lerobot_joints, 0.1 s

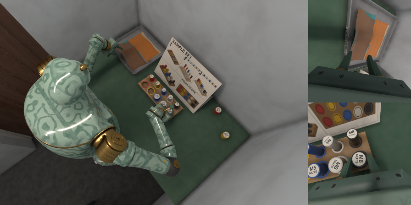R joints 43 50 -73 124 43 -94 -73, 437 -217 43, 57 -6 -82, -9 -100 1, 41. L joints 13 11 11 130 67 -135 135, 445 313 140, 52 -3 -85, 85 -8 52, 45. Torso joints 345. Base. Camera 149 -416 1164, 21 26 -94, 76 -66 -1
{"right_j1.pos": 43.2, "right_j2.pos": 50.5, "right_j3.pos": -73.5, "right_j4.pos": 123.7, "right_j5.pos": 42.5, "right_j6.pos": -94.1, "right_j7.pos": -72.6, "right_grip.pos": 37, "left_j1.pos": 12.6, "left_j2.pos": 11.1, "left_j3.pos": 10.9, "left_j4.pos": 130.1, "left_j5.pos": 67.4, "left_j6.pos": -134.9, "left_j7.pos": 135.4, "left_grip.pos": 41, "t1.pos": 345.4, "forward.pos": 0.0, "left.pos": 0.0, "turn_left.pos": 0.0}

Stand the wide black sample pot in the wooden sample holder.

{"right_j1.pos": 43.2, "right_j2.pos": 50.5, "right_j3.pos": -73.5, "right_j4.pos": 123.6, "right_j5.pos": 42.5, "right_j6.pos": -94.1, "right_j7.pos": -72.6, "right_grip.pos": 47, "left_j1.pos": 12.6, "left_j2.pos": 11.1, "left_j3.pos": 10.9, "left_j4.pos": 130.1, "left_j5.pos": 67.4, "left_j6.pos": -134.9, "left_j7.pos": 135.4, "left_grip.pos": 41, "t1.pos": 345.4, "forward.pos": -0.1, "left.pos": 0.0, "turn_left.pos": 0.0}
